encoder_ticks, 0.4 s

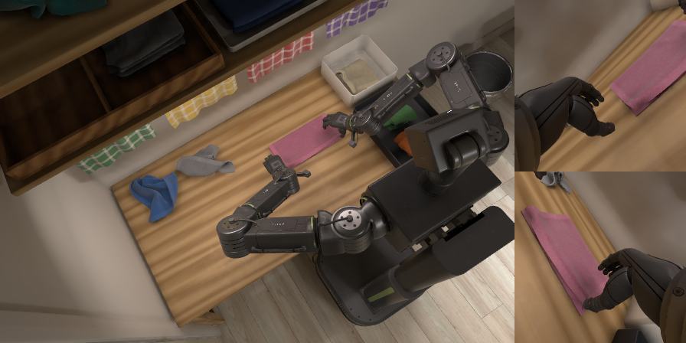R joints 82 30 -126 112 13 -52 99, 468 -49 875, 10 2 -99, 91 41 10, 58, tips 12 4 105, 17 75 105, 3 75 105, -10 75 102, -23 77 91. L joints 72 61 -116 122 5 -53 95, 453 212 884, 13 -2 -99, -98 11 -13, 42, tips 13 -12 105, 18 -66 105, 3 -67 105, -10 -68 102, -23 -69 92. Torso joints 803. Base. Camera -59 452 2288, 36 -11 -93, -52 -85 -10
2987,2389,618,3321,2196,1452,3169,58,12,4,105,17,75,105,3,75,105,-10,75,102,-23,77,91,2873,2741,731,3436,2104,1444,3129,42,13,-12,105,18,-66,105,3,-67,105,-10,-68,102,-23,-69,92,803,0,0,2048

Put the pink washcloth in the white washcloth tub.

3073,2341,589,3251,2345,1653,2986,58,12,4,105,17,75,105,3,74,106,-10,75,102,-23,76,91,2949,2879,683,3448,2161,1577,3017,42,13,-12,105,18,-66,105,3,-67,105,-11,-67,102,-23,-69,92,803,0,0,2048
